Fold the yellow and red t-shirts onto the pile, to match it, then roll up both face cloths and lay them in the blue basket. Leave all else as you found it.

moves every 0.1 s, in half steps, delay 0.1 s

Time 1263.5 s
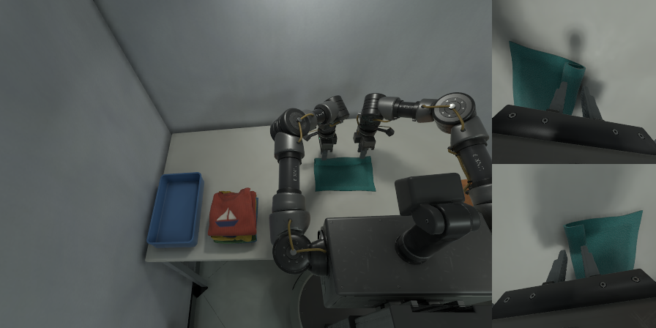C556 R593760422500599486497486401027e632667389 L553760423500599486504514599027e513668390

R497522496496500501500 L500522502496498501500
R499520496 L500520500
R500518498 L500518500
R500516500 L500516500
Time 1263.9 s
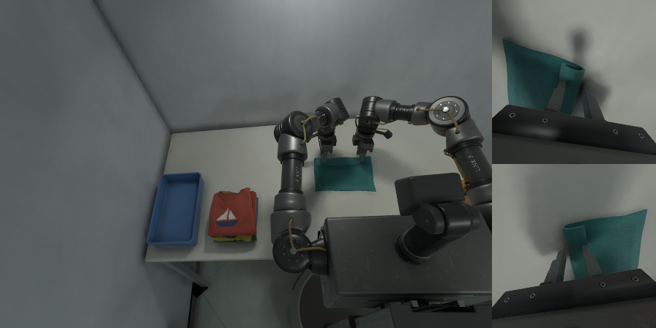C556 R593765421500599483497483402032e631671389 L553765423499598483503517598032e516672391

R500516500 L500514500
R500512500 L500512498
R500508500500500500495 L500510498500500500495
R500504498 L499506496
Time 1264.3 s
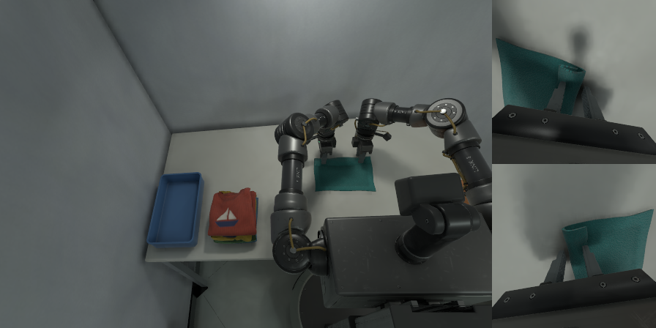C556 R593768421500598483497483402032e631673390 L553768423499599483503517598032e516674391

R499504496500500500491 L499504496500500500491
R501504496 L499504496
R501504496498500500496 L500506498498500500496
L499504496
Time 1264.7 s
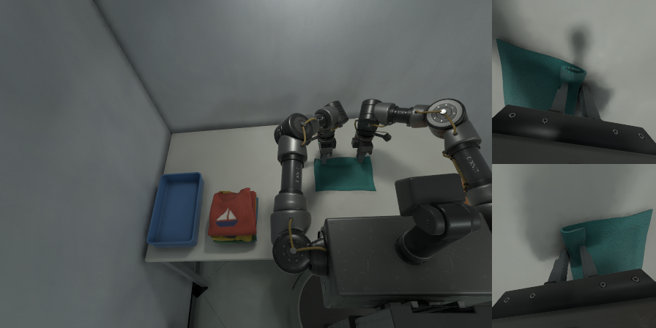C556 R593768420500598483496483402023e631673390 L553768423499599483503517598023e516674391

R499504496498500500496 L499506496498500500495
R499504496496500499500 L499506494498500498500
R501506494496500499495 L499506494496500499495
R501506494496500499500 L497506495496500501500
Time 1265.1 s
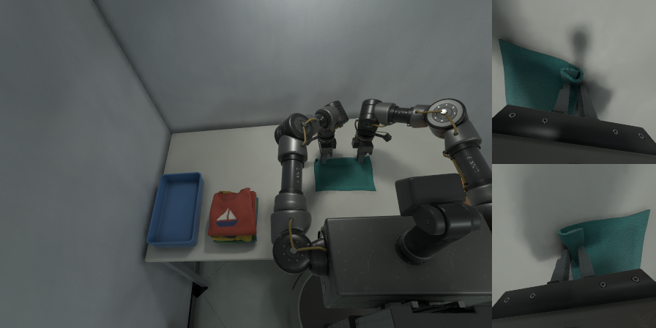C556 R593768420499598481497481402017e631673390 L553768422500598481503519598016e516675391

R501506496496500501495 L497508496494500501496
R503506495494500499500 L499508496494500501500
R503508493494500499496 L497508495494500501496
hold
